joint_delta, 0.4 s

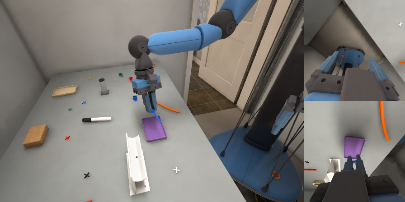R joints 30 30 61 17 -92 79, 572 -420 93, 13 27 -96, -95 32 -4, 14. L joints -26 27 86 0 -113 26, 533 -8 193, 0 0 -100, 0 -100 0, 94. Torso joints 747. Camera 897 -121 478, -58 -52 -62, -64 77 -5

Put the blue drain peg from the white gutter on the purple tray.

R517521403533550493487
